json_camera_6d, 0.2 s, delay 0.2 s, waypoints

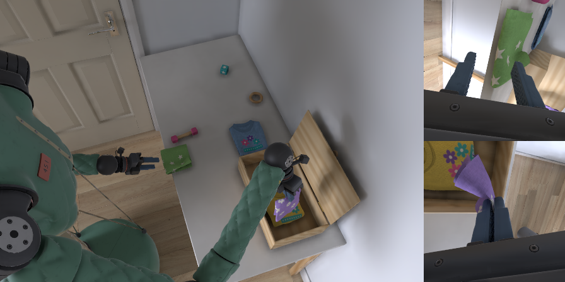R 267 192 1179, 31 70 65, 61 38 -70, 3. L -257 100 1526, 85 1 53, 44 -57 -70, 48. Base. Camera 2155, -1 -51 -86
{"right": {"position": [0.267, 0.192, 1.179], "rotation": [0.732, -0.610, 0.304, 0.607, 0.380, -0.698], "gripper": 0.003}, "left": {"position": [-0.257, 0.100, 1.526], "rotation": [-0.295, -0.824, 0.484, 0.442, -0.567, -0.695], "gripper": 0.048}, "base": [0.000, 0.000, 0.000]}

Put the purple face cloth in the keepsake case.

{"right": {"position": [0.288, 0.204, 1.189], "rotation": [0.839, -0.486, 0.246, 0.492, 0.483, -0.724], "gripper": 0.005}, "left": {"position": [-0.256, 0.101, 1.526], "rotation": [-0.295, -0.824, 0.483, 0.442, -0.566, -0.695], "gripper": 0.048}, "base": [0.000, 0.000, 0.000]}
